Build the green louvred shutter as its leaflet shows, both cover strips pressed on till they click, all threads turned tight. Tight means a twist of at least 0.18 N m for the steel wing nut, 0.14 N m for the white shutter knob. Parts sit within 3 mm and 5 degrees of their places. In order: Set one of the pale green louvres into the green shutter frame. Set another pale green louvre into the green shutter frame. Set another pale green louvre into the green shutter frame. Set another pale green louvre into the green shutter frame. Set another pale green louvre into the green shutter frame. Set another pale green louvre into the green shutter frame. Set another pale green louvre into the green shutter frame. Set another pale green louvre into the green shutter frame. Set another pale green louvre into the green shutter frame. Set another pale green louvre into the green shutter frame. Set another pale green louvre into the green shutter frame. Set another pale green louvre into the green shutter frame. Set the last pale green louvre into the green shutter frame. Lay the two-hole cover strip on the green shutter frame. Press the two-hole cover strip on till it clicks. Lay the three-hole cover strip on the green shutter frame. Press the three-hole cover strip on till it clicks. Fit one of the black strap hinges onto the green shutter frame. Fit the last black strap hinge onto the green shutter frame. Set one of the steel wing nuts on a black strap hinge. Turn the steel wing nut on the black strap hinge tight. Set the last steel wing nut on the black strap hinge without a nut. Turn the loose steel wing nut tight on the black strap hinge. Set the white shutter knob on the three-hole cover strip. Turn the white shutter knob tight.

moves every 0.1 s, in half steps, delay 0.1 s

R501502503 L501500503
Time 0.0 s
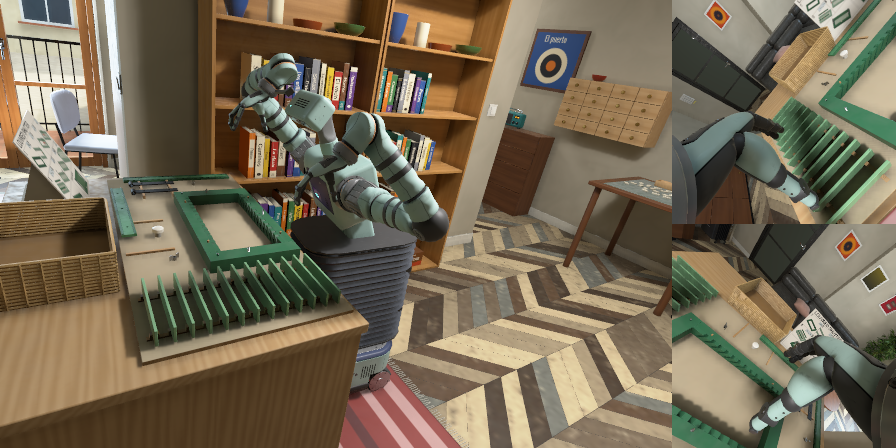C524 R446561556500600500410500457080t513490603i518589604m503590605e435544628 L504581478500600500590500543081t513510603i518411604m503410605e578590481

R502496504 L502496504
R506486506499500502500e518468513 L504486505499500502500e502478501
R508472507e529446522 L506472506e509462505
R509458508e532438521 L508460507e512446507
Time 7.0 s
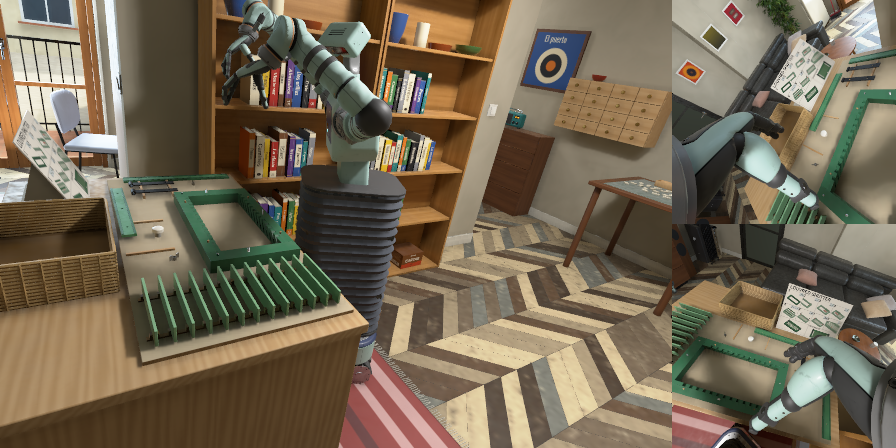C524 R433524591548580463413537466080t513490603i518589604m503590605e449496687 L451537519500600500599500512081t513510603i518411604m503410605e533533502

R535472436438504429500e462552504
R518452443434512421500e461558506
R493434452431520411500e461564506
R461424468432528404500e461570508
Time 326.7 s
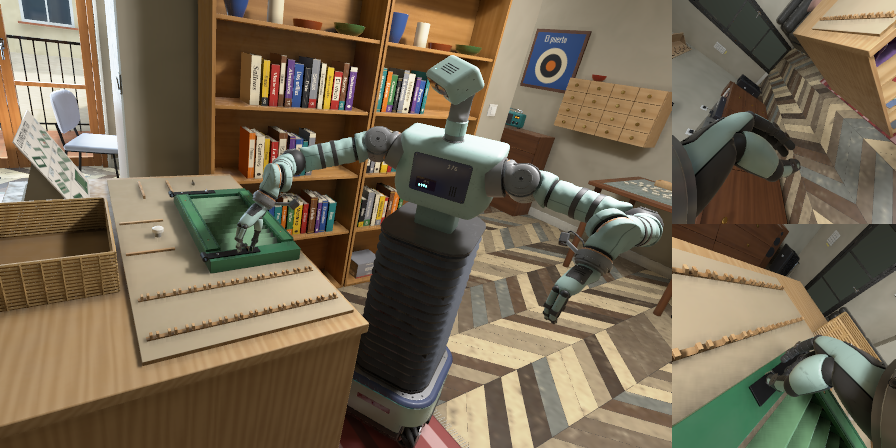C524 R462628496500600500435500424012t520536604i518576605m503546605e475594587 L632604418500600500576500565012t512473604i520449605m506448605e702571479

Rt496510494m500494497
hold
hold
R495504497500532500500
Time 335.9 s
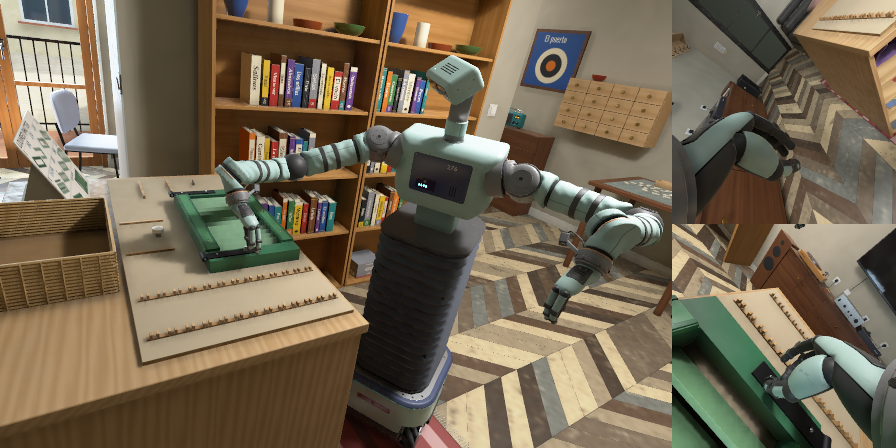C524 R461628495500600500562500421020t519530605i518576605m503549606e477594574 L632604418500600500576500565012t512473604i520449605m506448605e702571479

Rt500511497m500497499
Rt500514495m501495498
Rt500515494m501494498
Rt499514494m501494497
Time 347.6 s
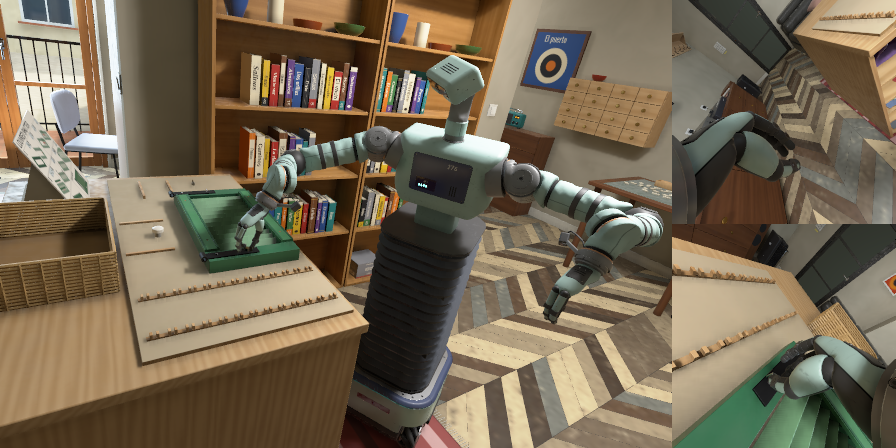C524 R462628495500600500426500432016t518535603i518576605m503552608e475594585 L632604418500600500576500565012t512473604i520449605m506448605e702571479

R498508500500534498500
R498508498500568498500
R496508497500580500500
R494510499502576500500t506510495
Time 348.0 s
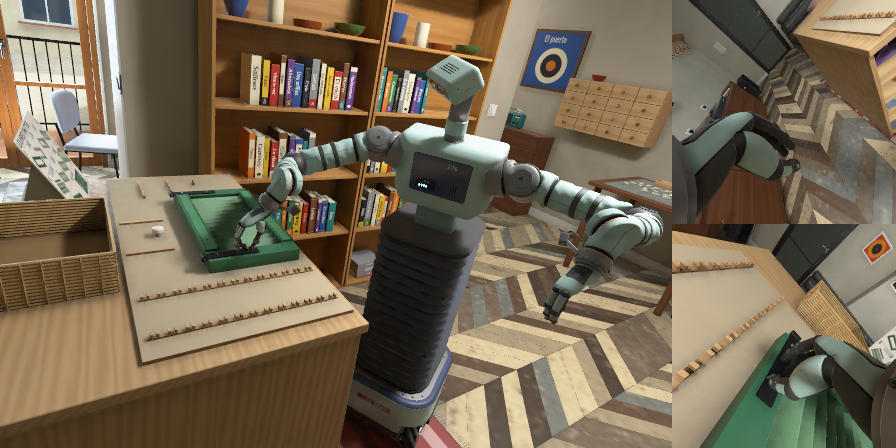C524 R463628495500600500406500466018t516535603i518576605m504555609e477596577 L632604418500600500576500565012t512473604i520449605m506448605e702571479

R494508501502548500500t510510495
Rt513511495
Rt514511494
Rt513512494
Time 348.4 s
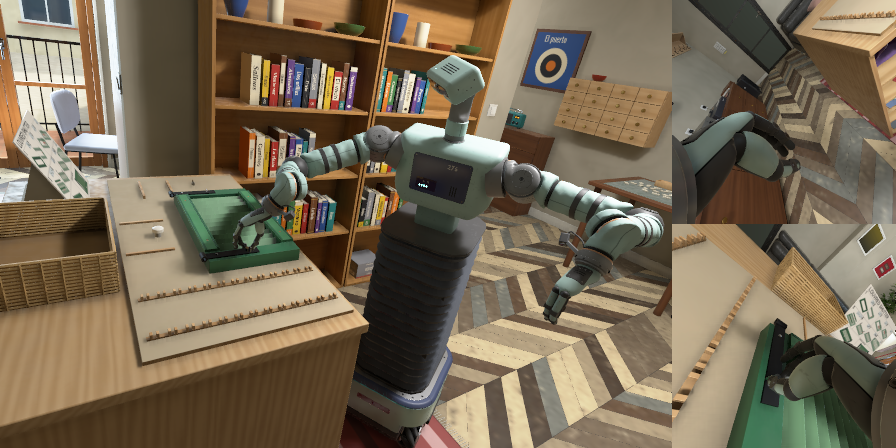C524 R462627495500600500401500486020t520533603i518576605m504556609e479596573 L632604418500600500576500565012t512473604i520449605m506448605e702571479

R496510501502508498500t512512493
R496510499500530498500
R496510499500550498500
R494510499502536500500
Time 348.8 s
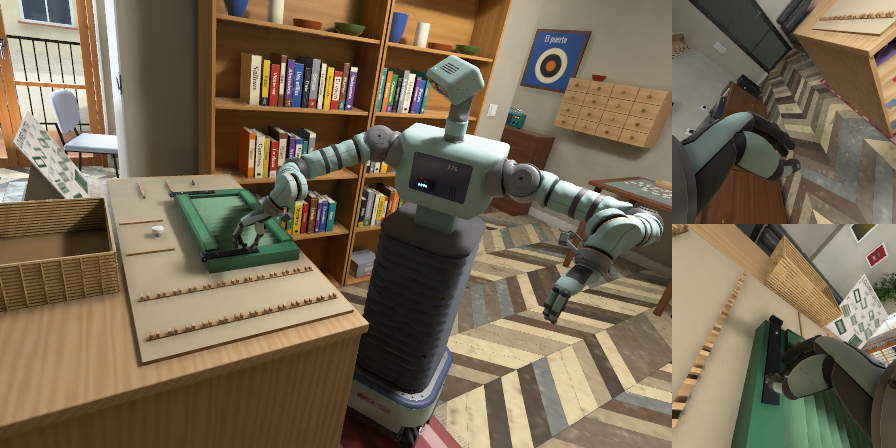C524 R462628495500600500400500505020t522533603i518576605m504557609e480596568 L632604418500600500576500565012t512473604i520449605m506448605e702571479

R495510497502514500500
hold
hold
R494510499500532498500
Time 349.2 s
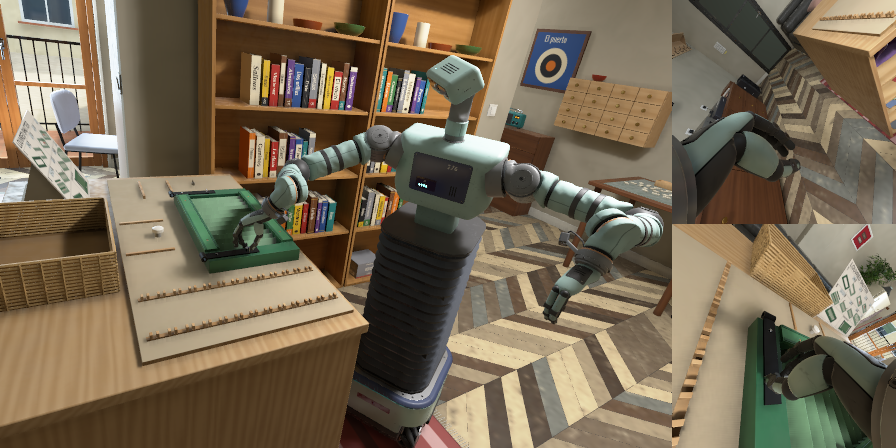C524 R462628495499600500400499509021t522533603i518576605m504557609e481597567 L632604418500600500576500565012t512473604i520449605m506448605e702571479

R492510498500554498500e505466454
R493510496500538500500e498462467
R492510498500516500500t503513494
Rt503514494
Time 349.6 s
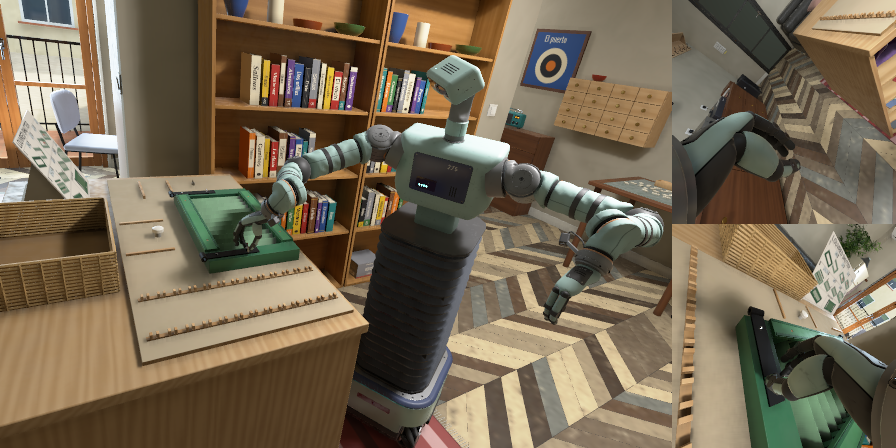C524 R462628495499600500406499533022t520532603i518576605m505558609e481593561 L632604418500600500576500565012t512473604i520449605m506448605e702571479

hold
R498510498e496476491
R507508493500508498500t507513494m499486495e481412482
R502510498501518496500t508512494e478362475
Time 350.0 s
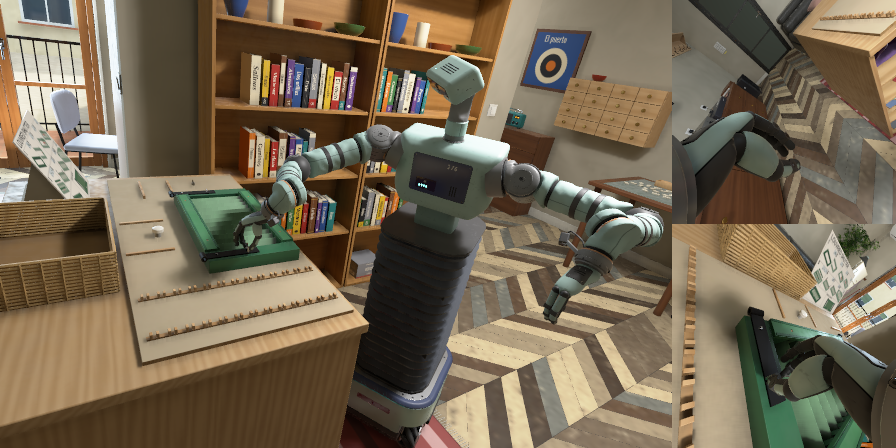C524 R463628494499600500406499535020t518535602i518576605m505561610e479586560 L632604418500600500576500565012t512473604i520449605m506448605e702571479

R495508507501524496500e494366470
R495508505501524496500e509390465
R495508505501524496500e520406463
R495508505501524496500t506512495e525422464
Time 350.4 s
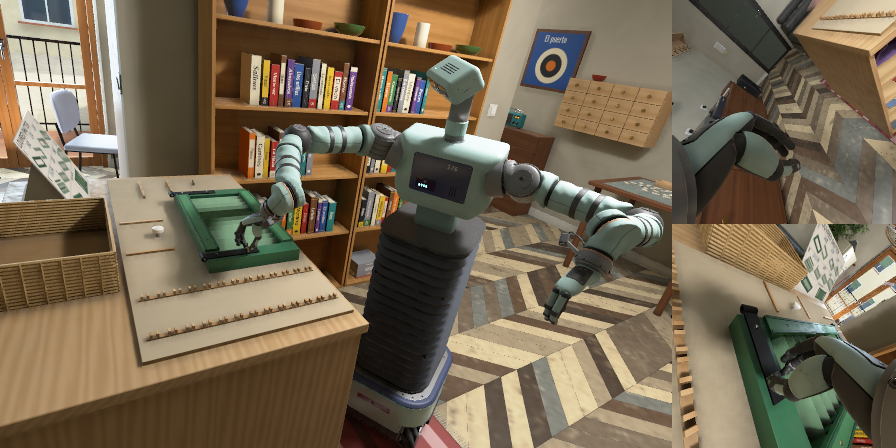C524 R462628494499600501412499548022t518533603i518576605m507561610e480563553 L632605418500600500576500565012t512473604i520449605m506448605e702571479

R495506505498522498500t508512494e522444470
Rt510513494m497483495
R497508505t512514493
Rt514514493m497484495
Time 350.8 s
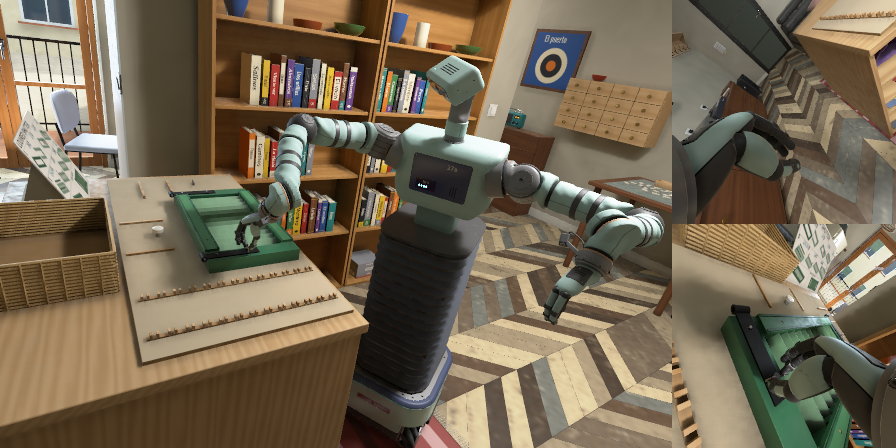C524 R462628494499600500416500555024t517531603i518576605m507560609e483557550 L632604418500600500576500565012t512473604i520449605m506448605e703571479

Rt516515492
Rt514497499m496496497
Rt514496499
hold
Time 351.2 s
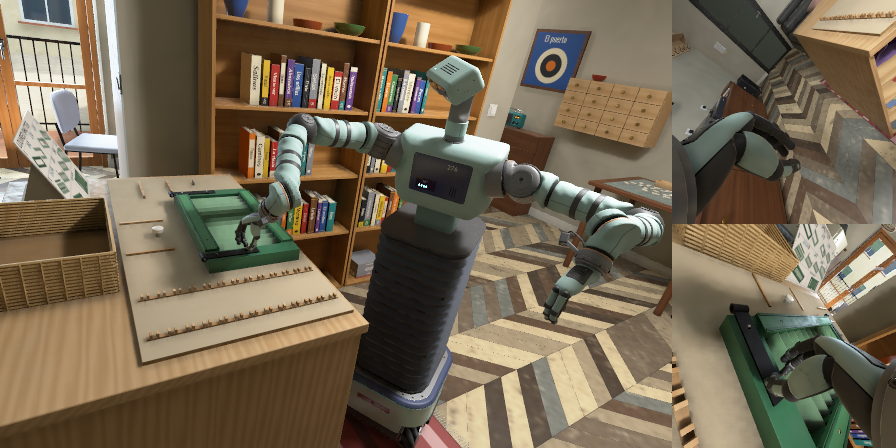C524 R462628496500600500417500555027t525528604i518576605m503558608e482557551 L632604419500600500576500565012t512473604i520449605m506448605e702571479

Rt507500499m498498498
Rt499504499
Rt491509499m499500499
Rt490510498m499499498
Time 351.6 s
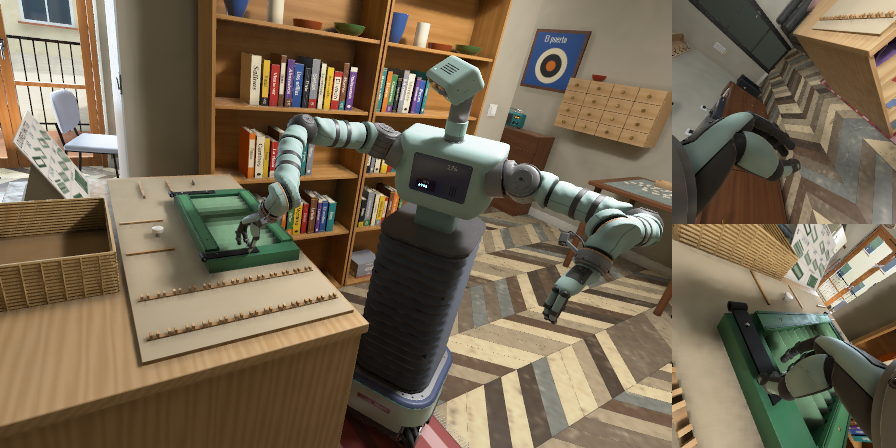C524 R462628495500600500417500556026t528527603i518576605m501557606e483558550 L632604418500600500576500565012t512473604i520449605m506448605e702571479

Rt491511497m499497498
Rt491513496m499497498
Rt494512496m499498498
Rt496507497m499499498
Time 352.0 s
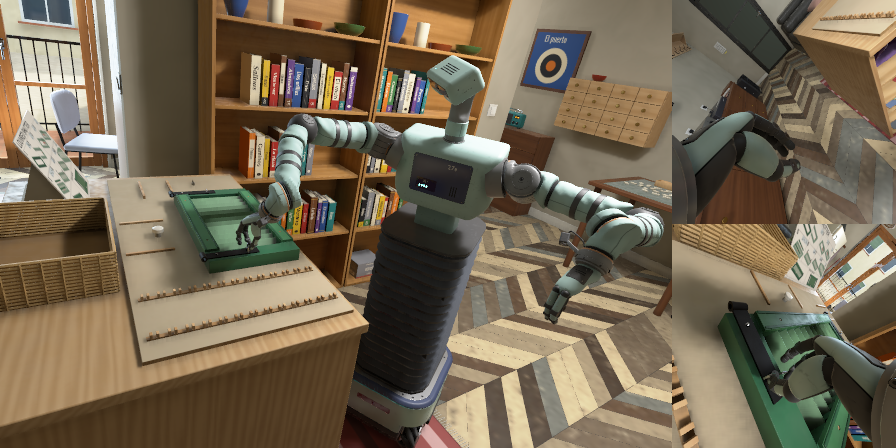C524 R462628495500600500417500556017t516535602i518576605m500554603e483558550 L632604418500600500576500565012t512473604i520449605m506448605e702571479

Rt498501500
Rt499496502
R496496499500494500500t500490504 L485500501
R496476497500480500500t500486504 L466492508500504500500
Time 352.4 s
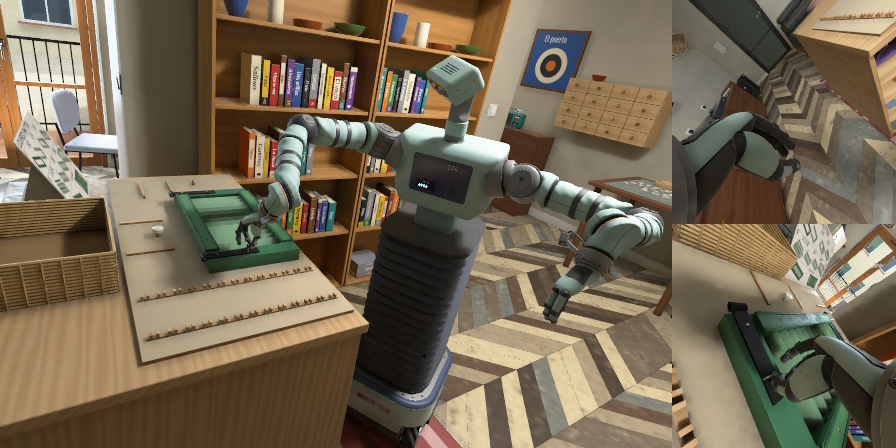C524 R462627495500600500416500555019t514533603i518576605m499553602e482557551 L631604419500600500576500565012t512473604i520449605m506448605e702571478

R496460497500466498500t506490502 L446482514500508500500
R496456497500456498500t509495500 L429476519500510500500
R496460497500456500500t509498499 L429476519500508500500
R496470497500464500500 L444482513500506500500
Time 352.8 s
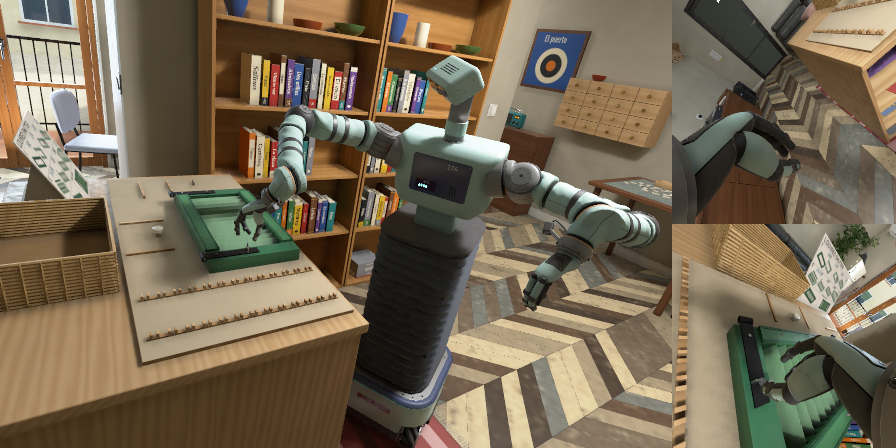C524 R462617495500600500404500527029t522523605i518576605m499553602e479552559 L618599423500600500580500560012t512473604i520449605m506448605e695573472

R496482497500476500500 L464492507500504500500
R496494497 L484498501
R496502497500498498500 L494502499
hold
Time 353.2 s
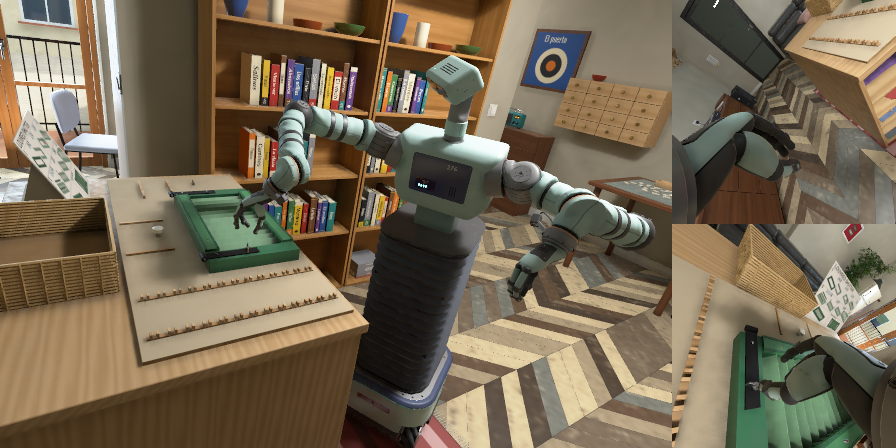C524 R462614495500600500401500516030t524522604i518576605m499553602e478550562 L614597424500600500581500559012t512473604i520449605m506448605e692573470

hold
Rt500499500
hold
L493504496
L491504494
hold
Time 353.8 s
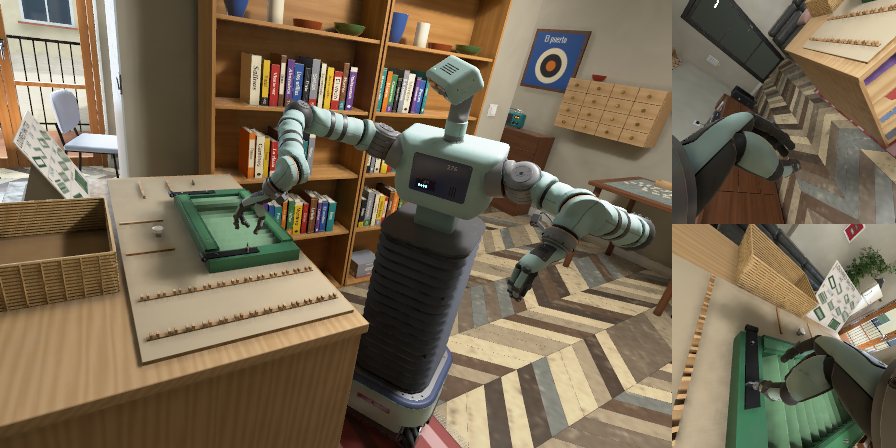C524 R462614495500600500401500516030t524521604i518576605m499553602e478550562 L613597423500600500581500559012t512473604i520449605m506448605e691573470

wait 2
Ri500501500
Rt498494502i500503501m500504502
Rt495484502i501507501m500515504
Rt491474500i502508500m501526504
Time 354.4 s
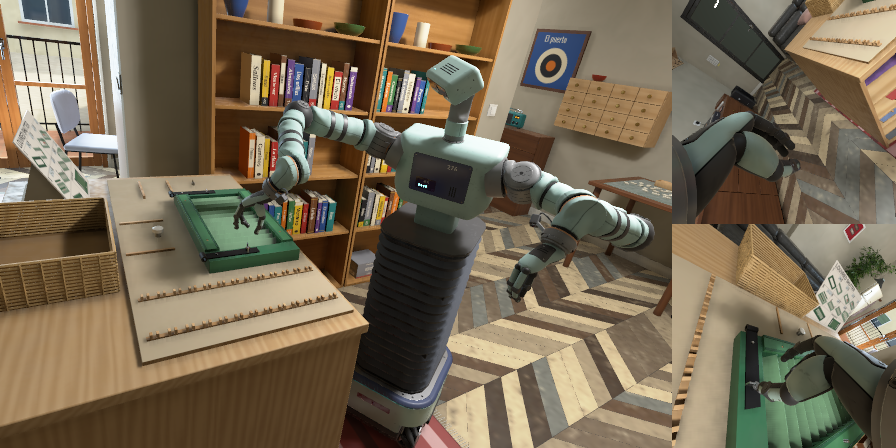C524 R462614495500600500401500516042t522515606i518580606m499559604e478550562 L613597423500600500581500559012t512473604i520449605m506448605e691573470

Rt491474497i502509498m504529501
Rm504522499
Rm505512499
Rt498497499
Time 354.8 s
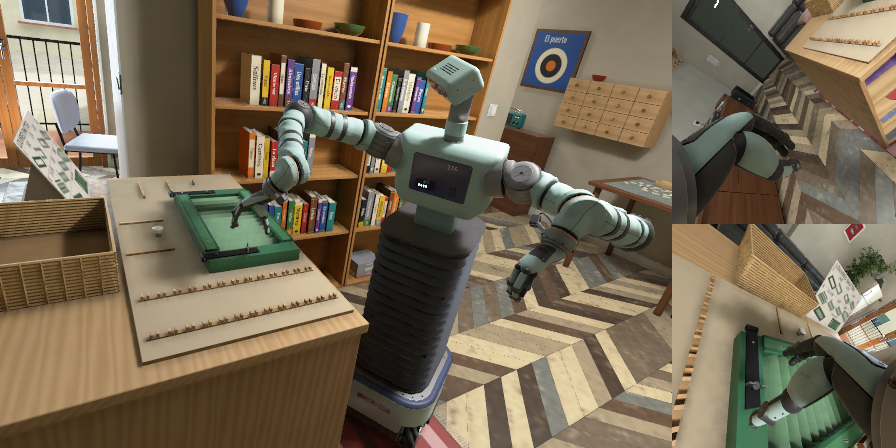C524 R462614495500600500401500516080t514491603i520589604m503588606e478550562 L613597423500600500581500559012t512473604i520449605m506448605e691573470

hold
hold
B498495498
B494486493
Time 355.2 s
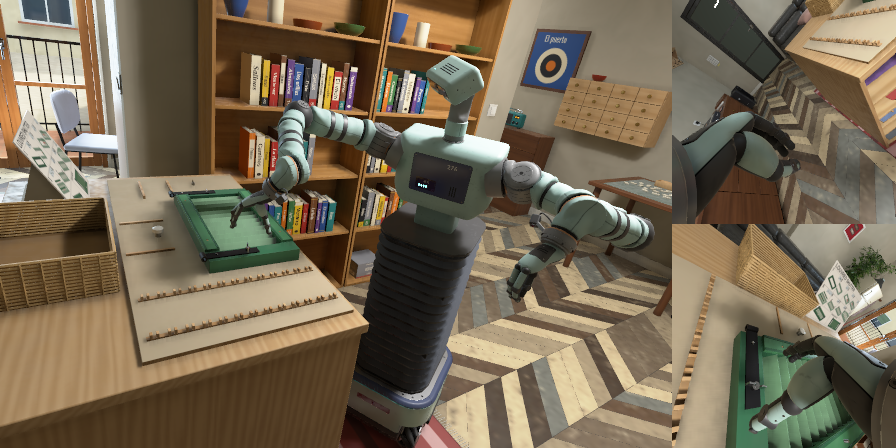C524 R462614496500600500401500517080t513490603i520589604m505590606e477550563 L613598423500600500581500558012t512473604i520449605m506448605e690573470

R493506505500500500500 B490477488
B486467484
R491506503 B482458480
B479451476
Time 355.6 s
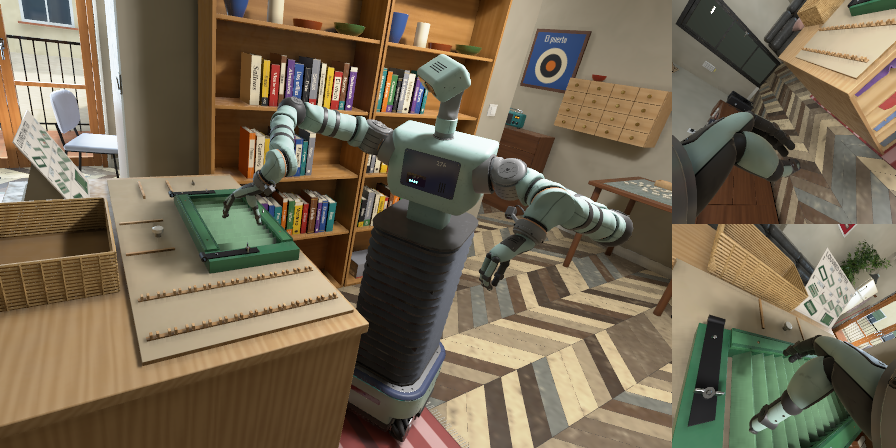C524 R448614516500600500402500521080t512490603i520589604m505590606e467550582 L596597436500600500584500554012t512473604i520449605m506448605e675573479

B477447474
B475443472
B474441471
B474441471
